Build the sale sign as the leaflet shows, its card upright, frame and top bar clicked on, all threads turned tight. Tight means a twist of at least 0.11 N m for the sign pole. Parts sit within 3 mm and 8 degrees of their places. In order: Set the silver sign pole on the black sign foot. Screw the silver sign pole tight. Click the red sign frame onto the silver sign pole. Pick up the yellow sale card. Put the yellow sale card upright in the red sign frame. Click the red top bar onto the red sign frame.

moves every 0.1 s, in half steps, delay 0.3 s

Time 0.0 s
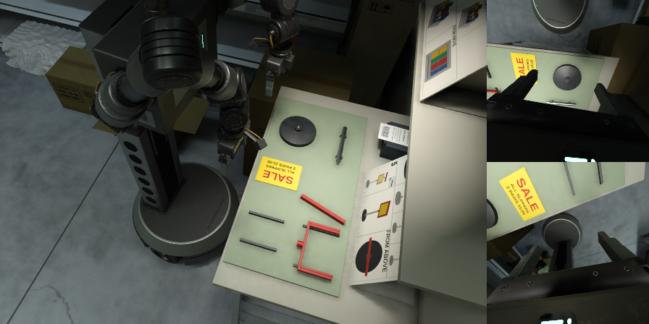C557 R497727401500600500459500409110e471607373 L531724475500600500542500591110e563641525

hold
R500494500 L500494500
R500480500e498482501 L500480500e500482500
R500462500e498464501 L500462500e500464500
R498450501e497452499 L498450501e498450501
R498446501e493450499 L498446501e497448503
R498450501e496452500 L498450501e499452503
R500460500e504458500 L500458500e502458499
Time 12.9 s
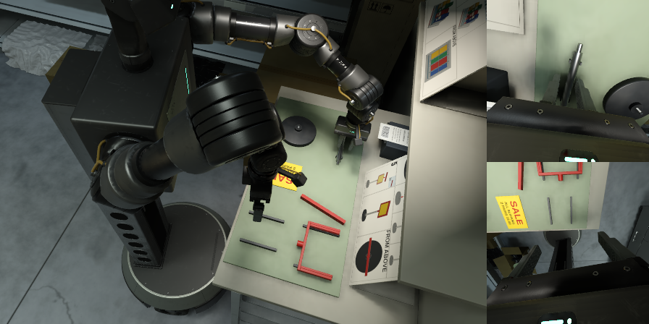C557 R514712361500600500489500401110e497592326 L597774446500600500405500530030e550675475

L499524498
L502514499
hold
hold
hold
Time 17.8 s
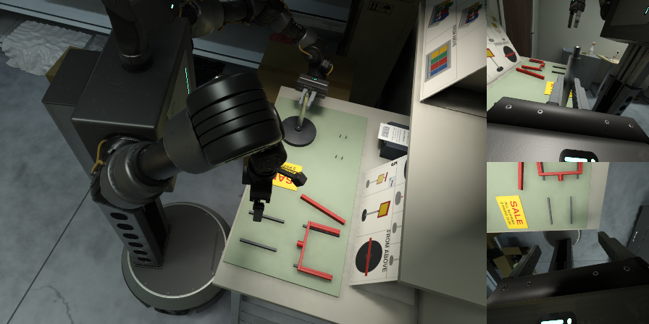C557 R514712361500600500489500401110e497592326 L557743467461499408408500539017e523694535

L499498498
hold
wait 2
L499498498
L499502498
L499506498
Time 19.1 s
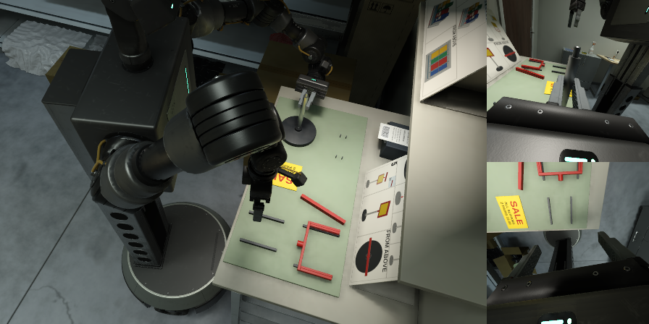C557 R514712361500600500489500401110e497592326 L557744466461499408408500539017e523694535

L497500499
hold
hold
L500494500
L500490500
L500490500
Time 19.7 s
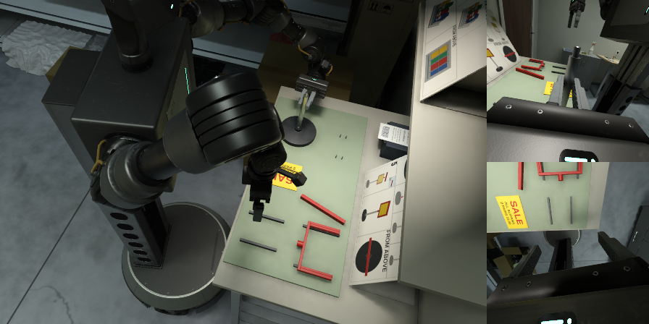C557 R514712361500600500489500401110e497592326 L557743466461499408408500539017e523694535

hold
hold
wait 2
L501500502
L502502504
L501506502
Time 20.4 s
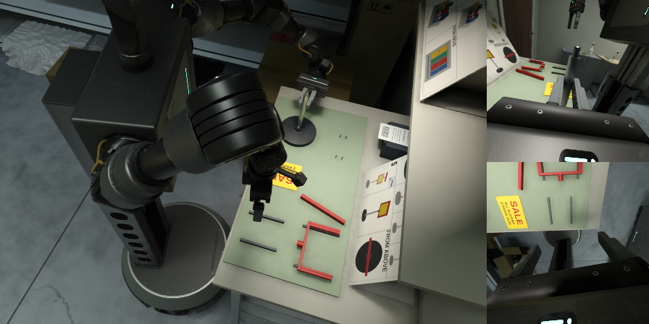C557 R514712361500600500489500401110e497592326 L557742466461499408408500539017e523694536

L500510500
L500512500
L500514500
L499500498
hold
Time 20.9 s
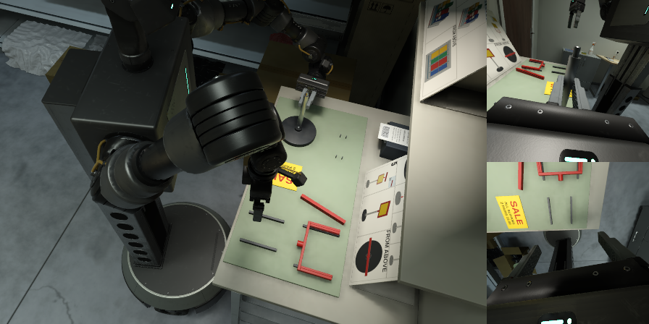C557 R514712361500600500489500401110e497592326 L557743467461499408408500539017e523694535

hold
hold
hold
hold
L501496502
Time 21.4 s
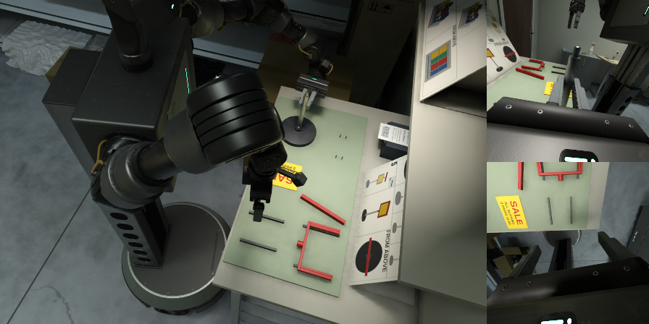C557 R514712361500600500489500401110e497592326 L557743467461499408408500539017e523694535

L501492502
L500492500
hold
hold
hold
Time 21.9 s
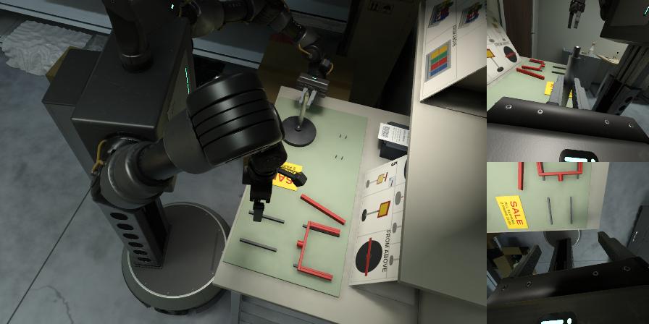C557 R514712361500600500489500401110e497592326 L557742467461499408408500539017e523694536

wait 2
L500498496
L500502496
L500506496
L499510498
L500512500
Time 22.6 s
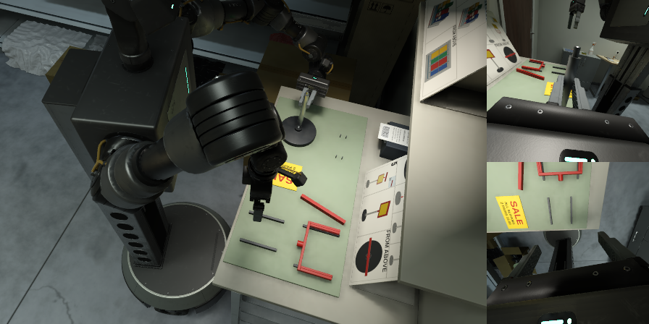C557 R514712361500600500489500401110e497592326 L557742467461499408408500539017e523694536

L500512500
L500500500
hold
hold
hold
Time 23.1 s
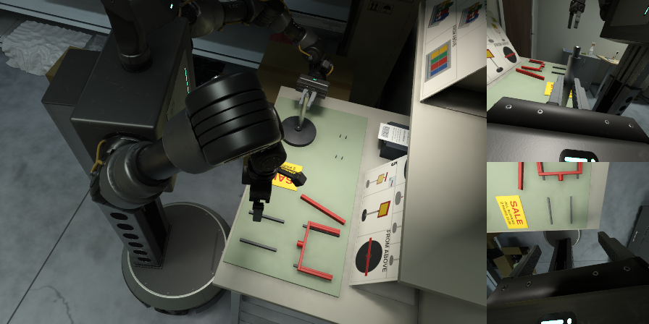C557 R513712361500600500489500401110e497592326 L557743466461498408408500539017e523695534

hold
hold
L500494500
L500490500
L500492500
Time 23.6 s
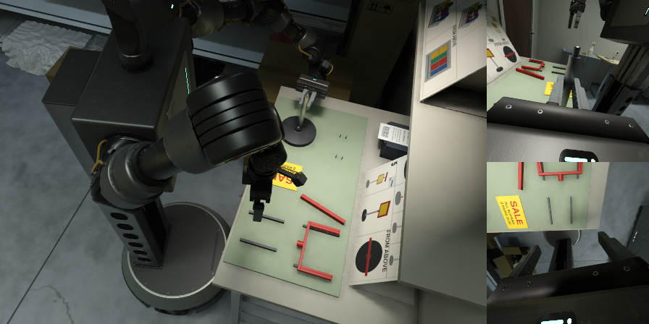C557 R514712361500600500489500401110e497592326 L557743466461499408408500539017e523694535

hold
hold
hold
hold
L496500502
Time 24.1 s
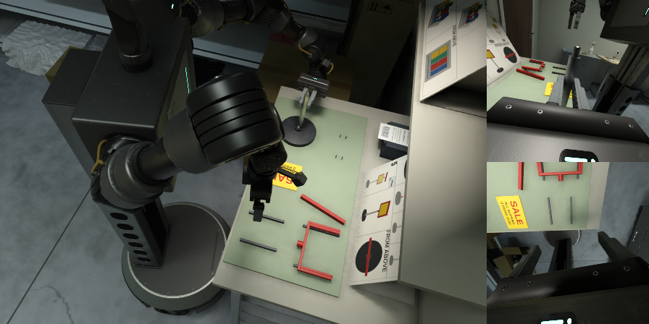C557 R514712361500600500489500401110e497592326 L557742466461499408408500539017e523694536

L495500504
L495504504
L496508502
L497512499
L500512500
L500500500
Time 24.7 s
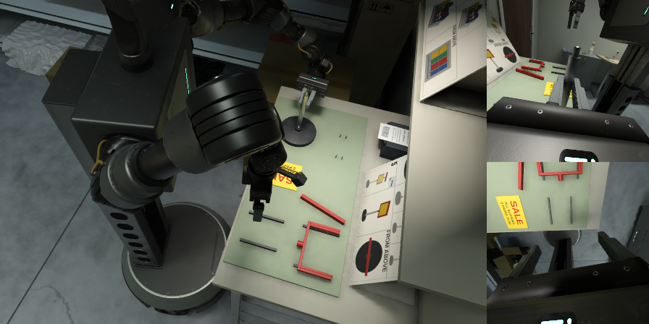C557 R514712361500600500489500401110e497592326 L557742467461499408408500539017e522694536

hold
hold
hold
hold
hold
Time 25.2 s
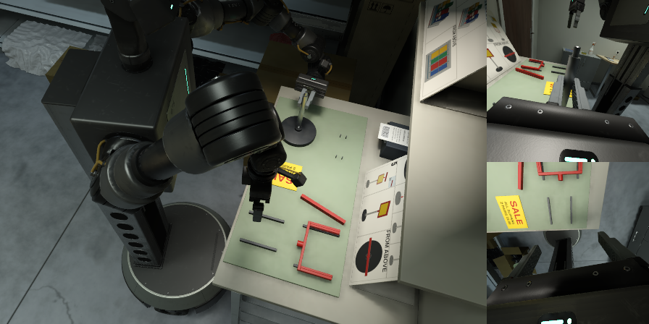C557 R514712361500600500489500401110e497592326 L556743467461499408408500539017e522694536

L500496500
L502492499
hold
L500496500
hold
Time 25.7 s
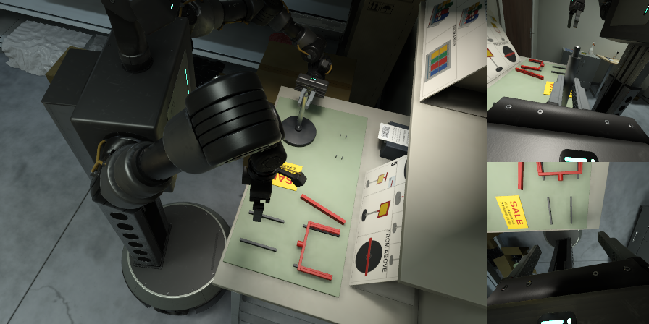C557 R514712361500600500489500401110e497592326 L556743467461499408408500539017e522694536

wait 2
L502500499
L506498498
L506502498
L504506498
L500510500
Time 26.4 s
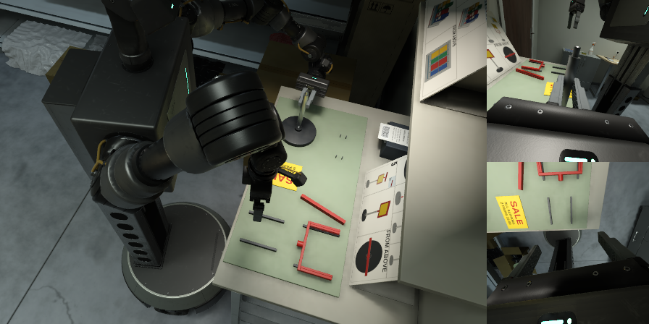C557 R514712361500600500489500401110e497592326 L557742467461499408408500539017e522694536

L500512500
L500500500
hold
hold
hold
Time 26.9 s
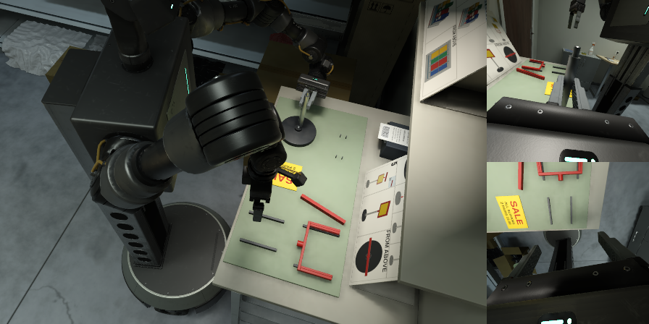C557 R513712361500600500489500401110e497592326 L558743467461499408408500539017e523694535

hold
hold
L500498500
L500496500
L500492500
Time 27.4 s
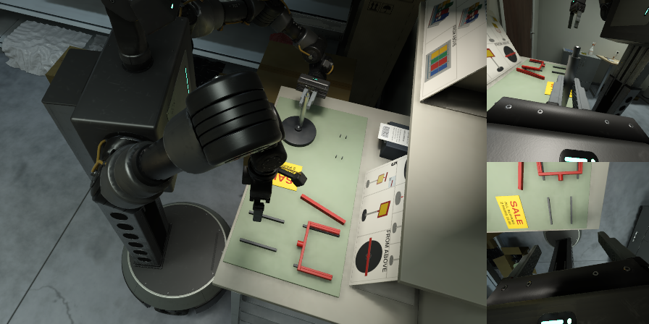C557 R514712361500600500489500401110e497592326 L558743467461499408408500539017e523694535

hold
hold
L497498499
hold
hold
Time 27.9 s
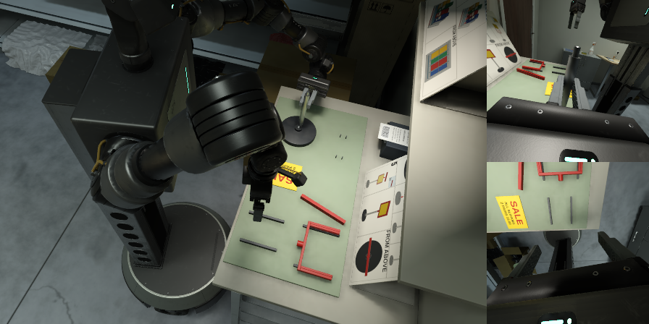C557 R514712361500600500489500401110e497592326 L558742467461499408408500539017e523694536

L499498498
L495498493
L494502491
L496508495
L499510498
L500512500
L500500500
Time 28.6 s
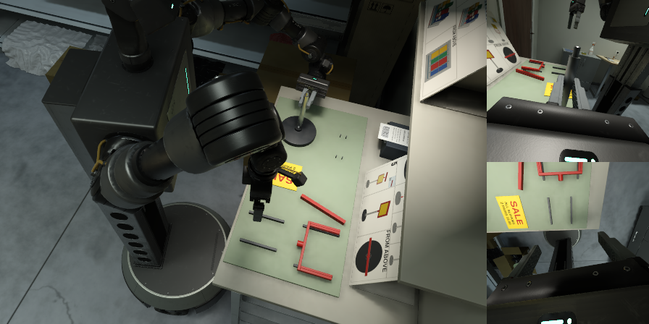C557 R514712361500600500489500401110e497592326 L557742466461499408408500539017e522694536

hold
hold
hold
hold
hold
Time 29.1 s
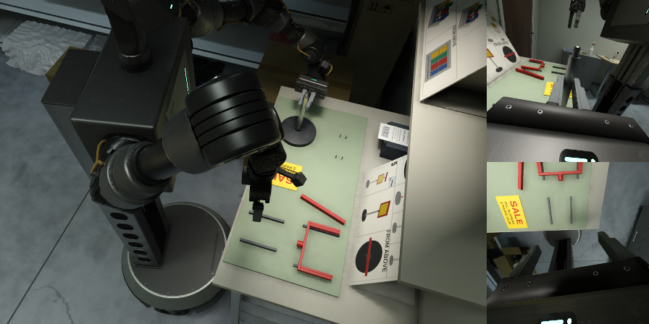C557 R513712361500600500489500401110e497592326 L557743466461499408408500539017e522694536

L502496499
L502492499
hold
hold
L498498501
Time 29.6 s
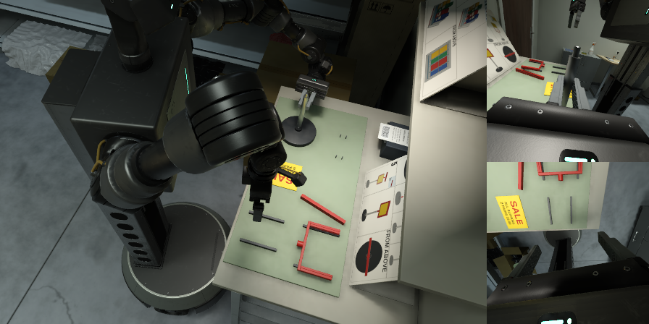C557 R514712361500600500489500401110e497592326 L557743466461499408408500539017e522694536

hold
hold
L501498502
L500498506
L499500509
L500506506
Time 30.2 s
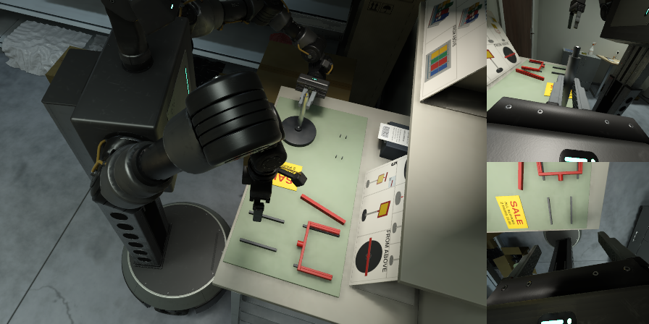C557 R514712361500600500489500401110e497592326 L557742466461499408408500539017e522694536

L499510503
L500512500
L500512500
L499500498
hold
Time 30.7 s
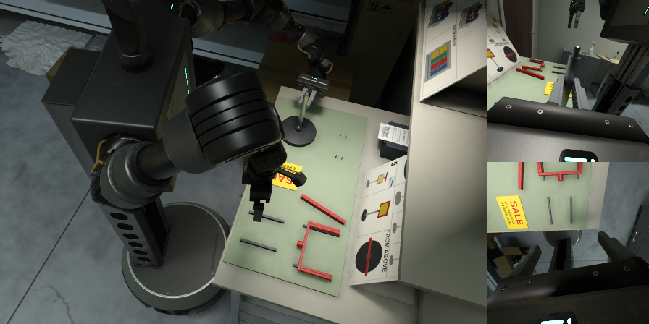C557 R514712361500600500489500401110e497592326 L557743467461499408408500539017e522694536

hold
hold
hold
hold
L500496500
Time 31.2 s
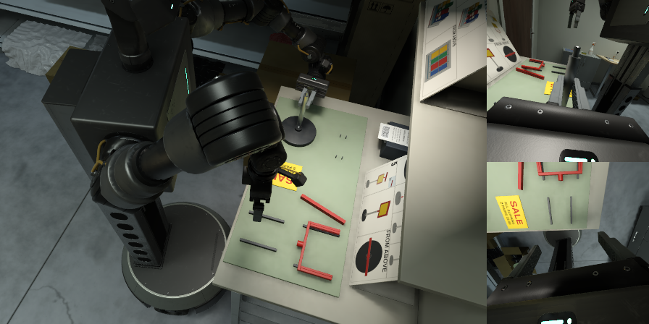C557 R514712361500600500489500401110e497592326 L557743467461499408408500539017e522694536

L500492500
L500492500
hold
hold
hold
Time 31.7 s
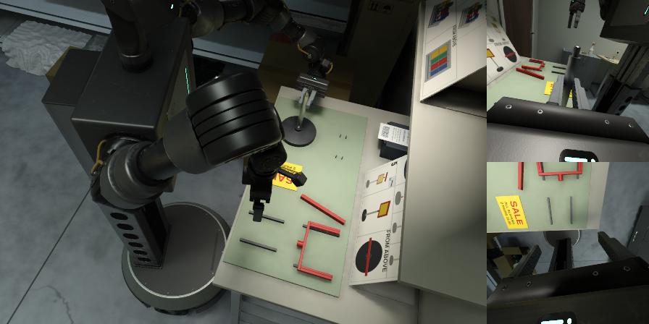C557 R514712361500600500489500401110e497592326 L557742467461499408408500539017e522694536

hold
L499500498
L496498495
L494500491
L495504493
L498510496
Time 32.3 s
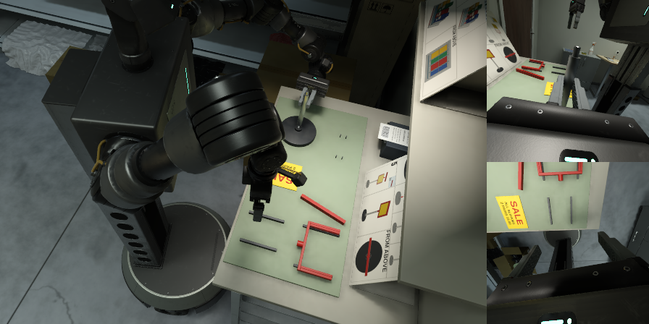C557 R514712361500600500489500401110e497592326 L557742467461499408408500539017e522694536

L500512500
L500512500
L500500500
hold
hold
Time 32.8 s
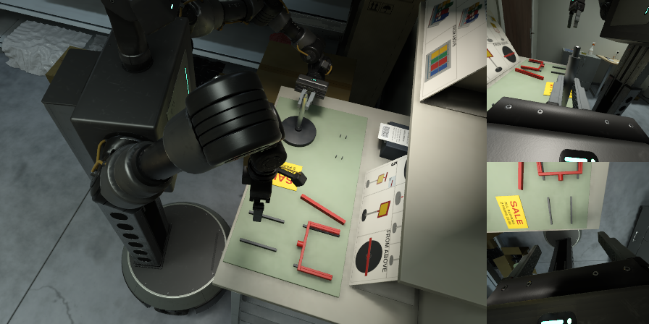C557 R513712361500600500489500401110e497592326 L556743466461499408408500539017e522694536

hold
hold
hold
L500496500
L500492500
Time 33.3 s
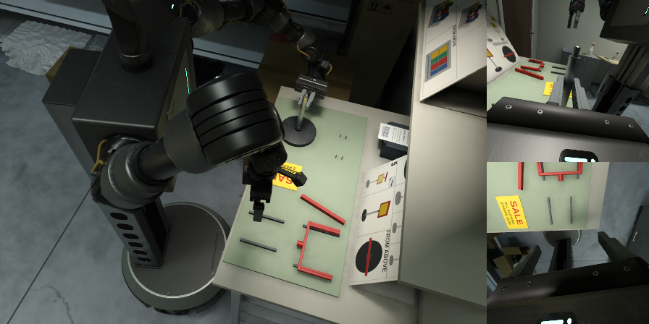C557 R514712361500600500489500401110e497592326 L556743466461499408408500539017e522694536

L500492500
L500494500
hold
hold
hold
